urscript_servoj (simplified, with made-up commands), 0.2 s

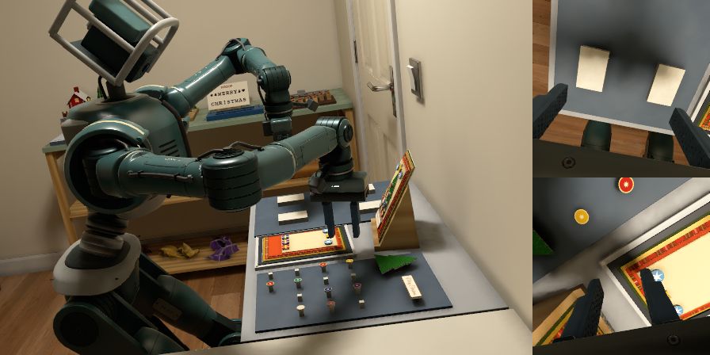R joints 91 42 -92 99 -88 88 -14, 474 -177 48, 0 2 -100, -94 34 1, 40. L joints 117 37 -106 117 -70 81 -105, 376 116 123, -1 0 -100, 0 -100 0, 110. Torso joints 289. Base. Camera 388 -1293 535, -5 95 -30, 99 0 -15
right: servoj([1.5952, 0.7311, -1.6118, 1.7239, -1.5427, 1.5308, -0.2367])
right: rq_move(161)
left: servoj([2.0360, 0.6422, -1.8530, 2.0412, -1.2299, 1.4159, -1.8248])
left: rq_move(1)
set_torso([0.289])
set_base([0.000, 0.000, 0.0000])

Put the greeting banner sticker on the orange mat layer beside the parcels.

right: servoj([1.5988, 0.7992, -1.6186, 1.6388, -1.5450, 1.5353, -0.1018])
right: rq_move(69)
left: servoj([2.0317, 0.6421, -1.8566, 2.0431, -1.2356, 1.4115, -1.8233])
set_torso([0.291])
